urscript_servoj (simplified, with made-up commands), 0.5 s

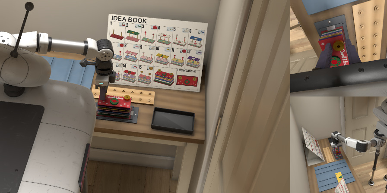R joints -35 114 94 112 70 78 -163, 659 -172 89, 0 0 -100, 100 -3 0, 32. Torso joints 554. Base. Camera -738 -356 1434, 72 1 -69, 8 -99 7
servoj([-0.6105, 1.9818, 1.6387, 1.9632, 1.2130, 1.3576, -2.8390])
rq_move(181)
set_torso([0.554])
set_base([0.000, 0.000, 0.0000])

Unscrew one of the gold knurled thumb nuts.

servoj([-0.6139, 1.9115, 1.5914, 1.9635, 1.2644, 1.4216, -2.3627])
